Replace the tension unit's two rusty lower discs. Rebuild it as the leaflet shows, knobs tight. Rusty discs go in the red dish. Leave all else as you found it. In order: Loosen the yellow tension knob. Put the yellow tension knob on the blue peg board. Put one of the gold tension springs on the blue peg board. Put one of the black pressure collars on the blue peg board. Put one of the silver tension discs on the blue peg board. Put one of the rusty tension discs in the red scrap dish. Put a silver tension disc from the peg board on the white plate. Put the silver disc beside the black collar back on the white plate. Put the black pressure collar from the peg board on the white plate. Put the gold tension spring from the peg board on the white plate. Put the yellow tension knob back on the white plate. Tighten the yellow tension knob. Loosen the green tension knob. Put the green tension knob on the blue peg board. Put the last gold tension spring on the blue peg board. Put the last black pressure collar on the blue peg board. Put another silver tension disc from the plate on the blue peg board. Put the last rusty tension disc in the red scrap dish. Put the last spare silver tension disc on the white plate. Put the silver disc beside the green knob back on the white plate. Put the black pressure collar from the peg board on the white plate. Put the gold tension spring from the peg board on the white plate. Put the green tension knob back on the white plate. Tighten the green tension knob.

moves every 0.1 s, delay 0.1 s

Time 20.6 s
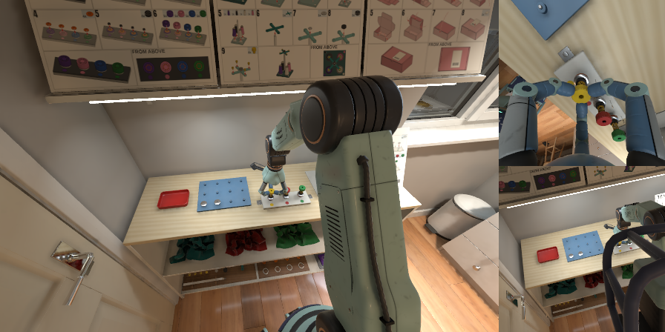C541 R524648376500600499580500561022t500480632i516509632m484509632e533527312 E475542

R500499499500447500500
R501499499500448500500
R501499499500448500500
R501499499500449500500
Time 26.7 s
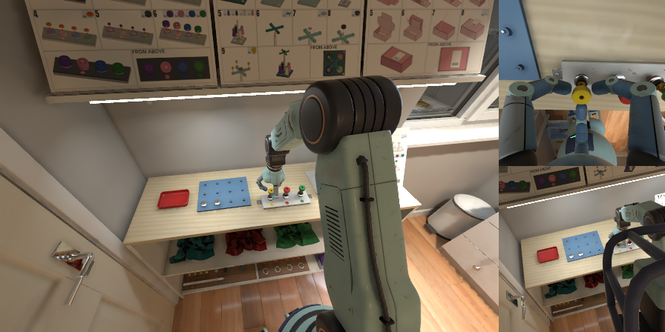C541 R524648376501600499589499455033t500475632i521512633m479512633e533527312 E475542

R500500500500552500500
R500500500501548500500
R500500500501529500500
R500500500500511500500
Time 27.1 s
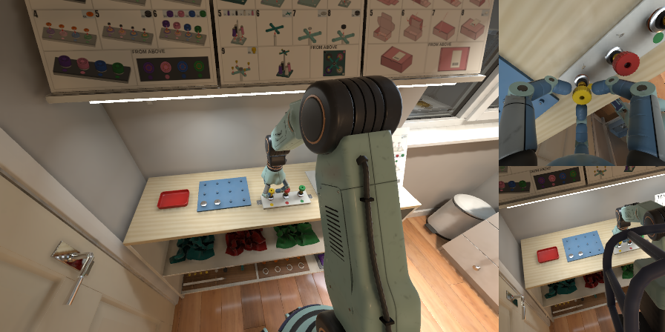C541 R524648376501600500537500407033t500475632i521512633m479512633e533527312 E475542

hold
R500500500
Rt500505500i496498500m505498500
hold
Rt500505500i496498500m505498500
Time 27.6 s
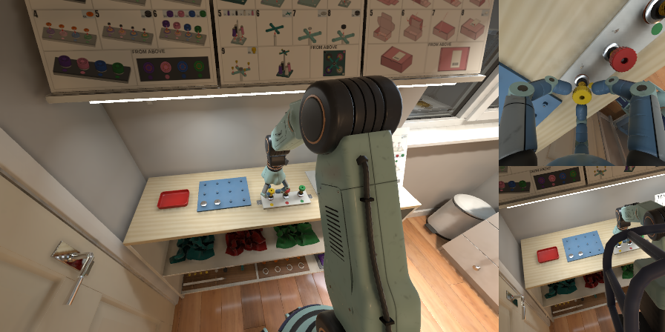C541 R524648376501600500534500406031t500476632i521512633m479511633e533527312 E475542

Rt500503500i496498500m500500499
Rt500498500i499500500m501499499
Rt500500498i496498497m505497497
Rt500503497i494497495m508495495
Rt500502498i496498497m506497497
R500499501500496500500t500502499
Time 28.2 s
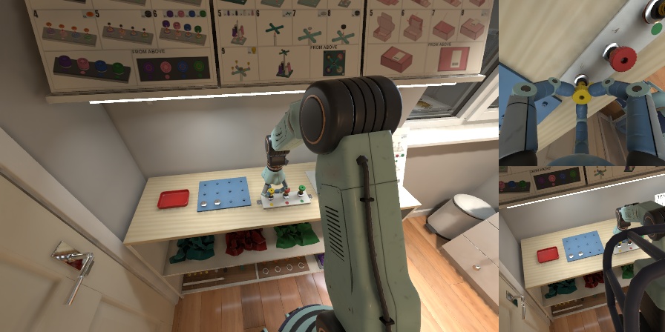C541 R524648376501600500534500406023t500480631i517509632m483510632e533527312 E475542

R500499501500478500500i495498498m506497497
R500499501500459500500t500503499i494497497m507496496
R500499500500451500500i494495496m508496495
R500499500500448500500t500504499i493495496m509496495
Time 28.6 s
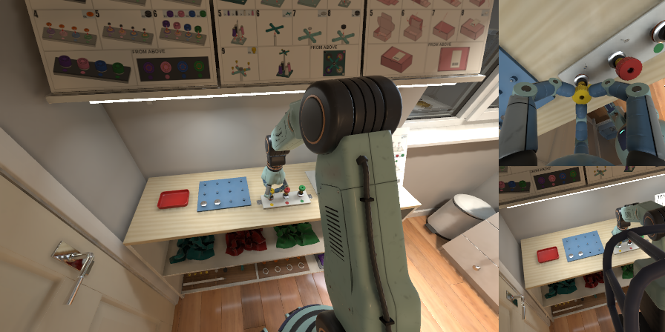C541 R524648376501600500561499421023t500480631i516510632m482509632e533527312 E475542

R500499500500448500500t500504498i493494495m510496494
R500499501500448500500i493495495
R500500501500448500500
R500499500500448500500m510497494
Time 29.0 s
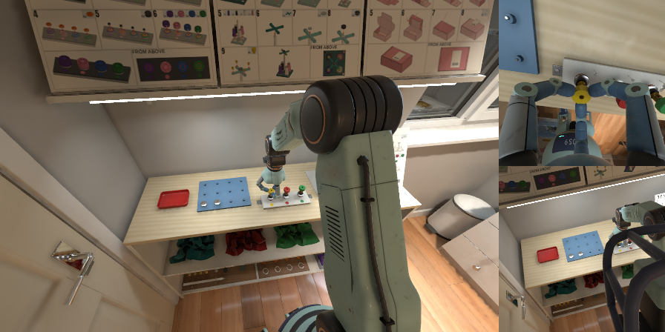C541 R524648376500600500600500497022t500481632i515509632m483508632e533527312 E475542

R500499500500449500500
R500499500500448499500
R500499500500448499500
R500499500499447500500
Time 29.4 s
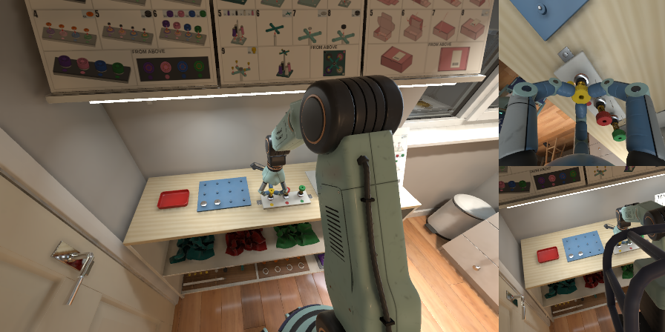C541 R524648376501600500573499569022t500481632i516509632m483508632e533527312 E475542

R500499500499449500500
R500499500500448500500
R500499500500448500500
R500499500500448500500
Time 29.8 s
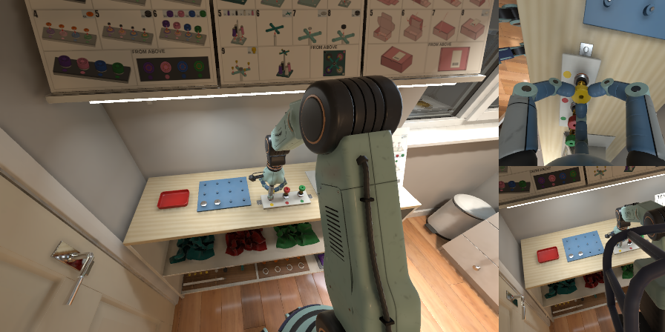C541 R524648376500600500513500599022t500480632i516509632m483508632e533527312 E475542

R500499500500449500500
R501499500500448500500
R501499500500448500500t500505497i493495495m510498495
R500499500500448499500
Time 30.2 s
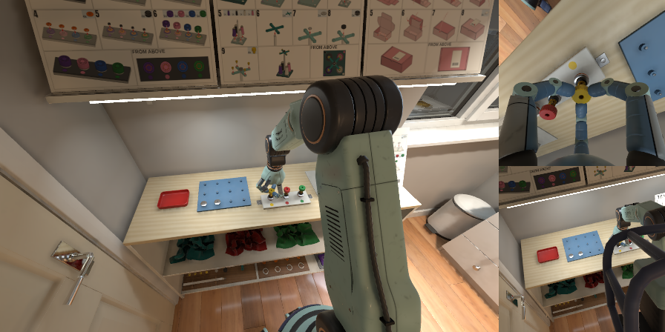C541 R524648376500600500439500579022t500481631i516509632m484509632e533527312 E475542

R500499501500448499500
R500499501500448500500
R500499500500448500500
R500499500500449500500
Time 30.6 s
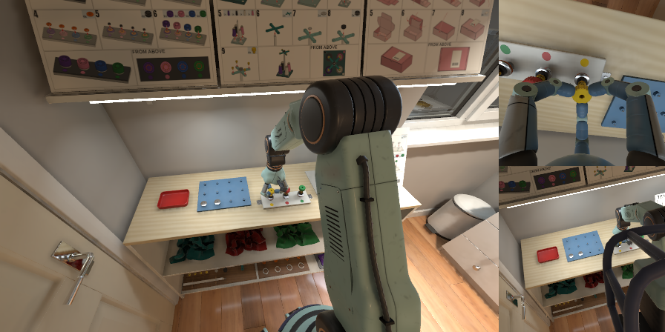C541 R524648376500600500401501513022t500481631i517509632m485509632e533527312 E475542

R500499500500448500500
R501499500500447500500
R501499501500448500500
R500499501500448500500
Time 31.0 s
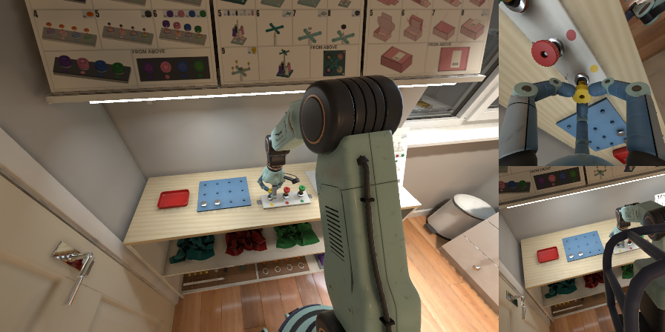C541 R524648376500600500420500440022t500481631i517509632m484510632e533527312 E475542

R500499500500447500500t500504498i491495495m508496495
R500499500500451500500
R500499501500470500500
R500499501500489500500
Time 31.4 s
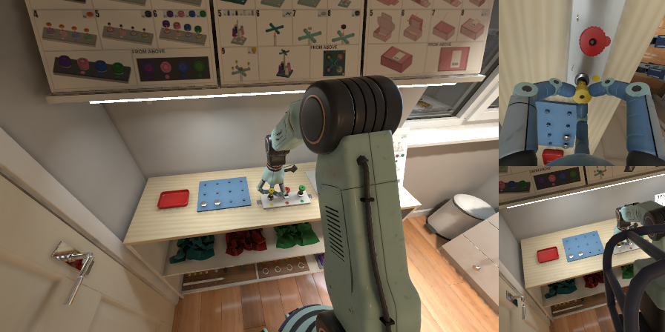C541 R524648376500600499489499401022t500481631i517509632m484509632e533527312 E475542

hold
Rm509496494
Rt500503499i494496496m507497496
Rt500501500i498498499m503499499
Rt500499500i501500500m499500500
Rt500497500i503501500m497501500
Rt500496499i503502499m497502499
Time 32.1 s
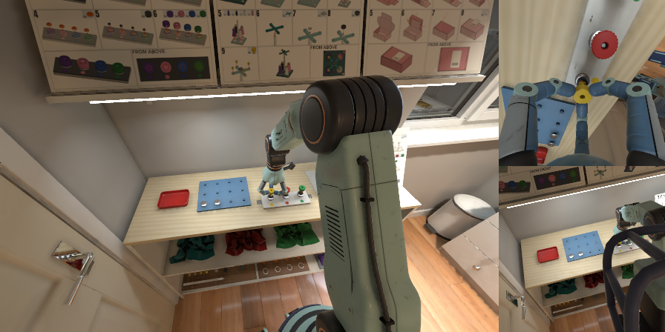C541 R524647376500600500494500400024t500481632i517510633m483510633e533527312 E475542

hold
Rt500498500m498501500
Rt500499501i501500501
R500500499500504500500t500499501i501500501
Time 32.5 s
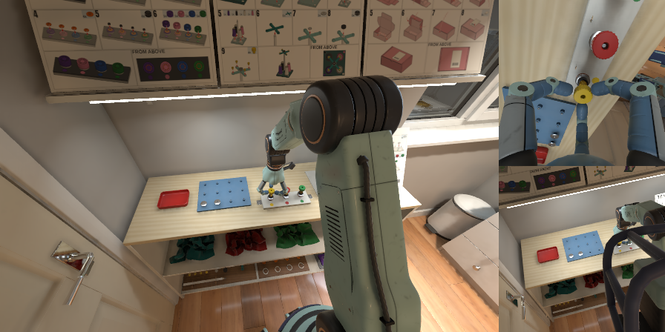C541 R524647376500600500493500400030t500477631i520512632m480512632e533527312 E475542

R501500499500522500500t500499501
R500501500500541500500
R500501500500550500500
R500501500500551500500
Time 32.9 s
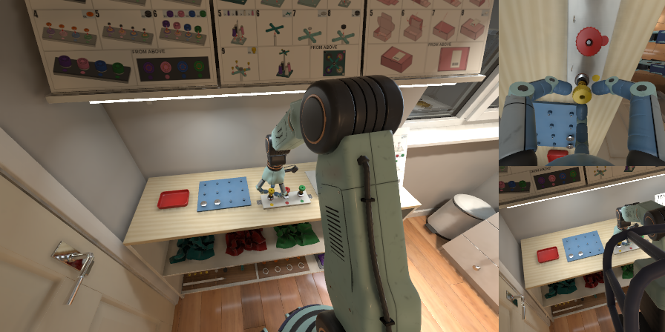C541 R524648376500600500454500411032t500476632i521512633m479512633e533527312 E475542

R500500500500553500500
R500500500500551500500
R500500500500552500500
R500500500500552500500
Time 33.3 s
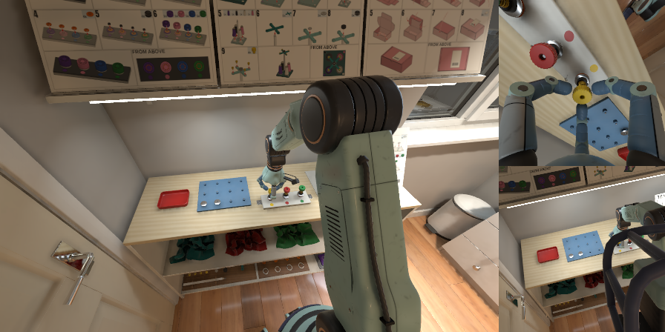C541 R524648376500600500408500461032t500476632i521512633m479512633e533527312 E475542

R500500500500552500500
R500500500500551500500
R500500500500551500500
R500500500500552500500
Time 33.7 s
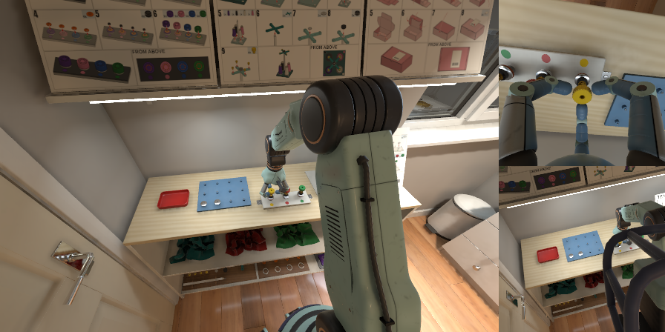C541 R524648376501600500407501537032t500476632i521512633m479512633e533527312 E475542

R500500500500552500500
R500500500500552501500
R500500500500551501500
R500500500500551500500
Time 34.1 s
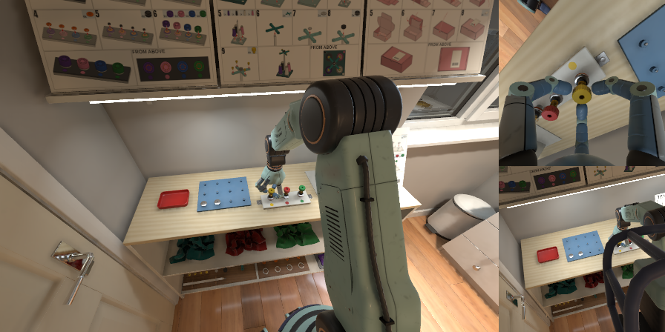C541 R524648376500600499461501592032t500476632i521512633m479512633e533527312 E475542

R500500501500552500500
R500500500500552500500
R500500500500551500500
R500500500500553500500
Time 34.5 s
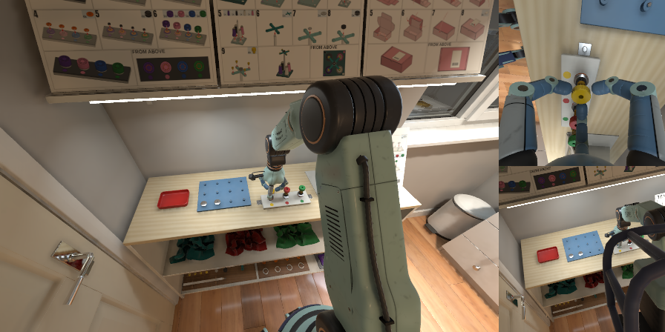C541 R524648376500600499536500593032t500476632i521512633m479512633e533527312 E475542

R500500500500552500500
R500500500500551500500
R500500500501551500500
R500500500501551500500
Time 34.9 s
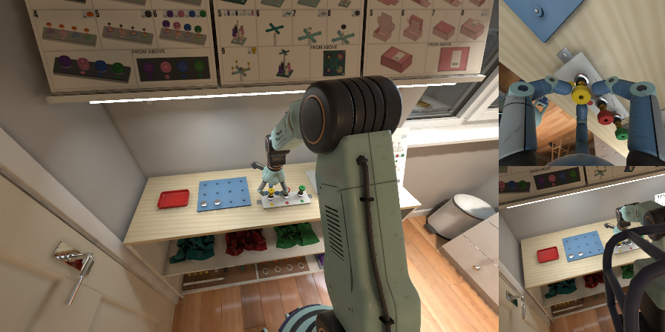C541 R524648376500600499592500540032t500476632i521512633m479512633e533527312 E475542

R500500500500553500500
R500500500500551500500
R500500500500552500500
R500500500500552500500
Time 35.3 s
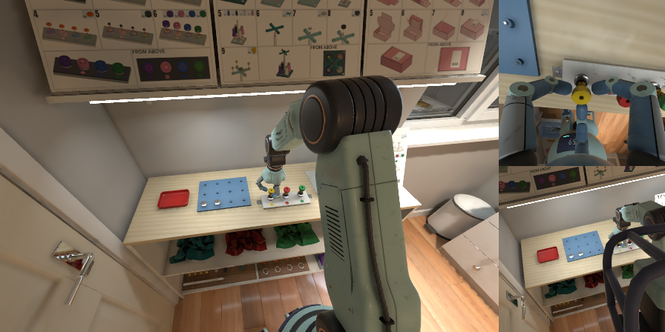C541 R524648376500600500589500455032t500476632i521512633m479512633e533527312 E475542

R500500500500552500500
R500500500500549500500
R500500500500531500500
hold
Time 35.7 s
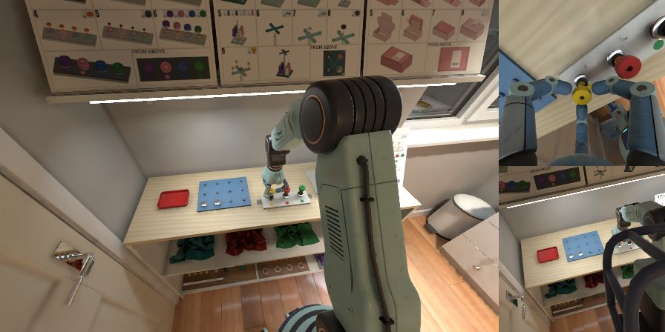C541 R524648376500600500543499410032t500476632i521512633m479512633e533527312 E475542

hold
R500500500500500500500
hold
Rt500505500i496498500m504497500
hold
Rt500505500i496498500m505498500
